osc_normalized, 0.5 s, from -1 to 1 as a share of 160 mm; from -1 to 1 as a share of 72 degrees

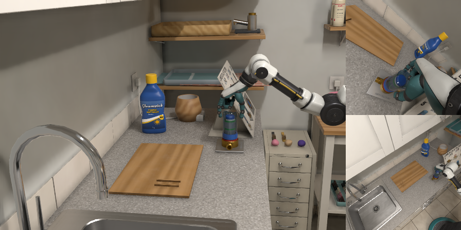R 580 -341 139, 0 -1 -100, 97 -22 0, 45, tips 15 6 125, 15 87 126, 6 43 74, -10 41 66, -21 39 59. Base. Camera 740 1132 603, 4 -95 -30, -100 -3 -4

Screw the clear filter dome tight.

[0.000, -0.001, -0.003, 0.000, 0.003, 0.777, 0.07, 0.000, 0.000, 0.000, 0.000, 0.000, 0.000, 0.000, 0.000, 0.000, 0.000, 0.000, 0.000, 0.000, 0.000, 0.000, 0.000, 0.000, 0.000]
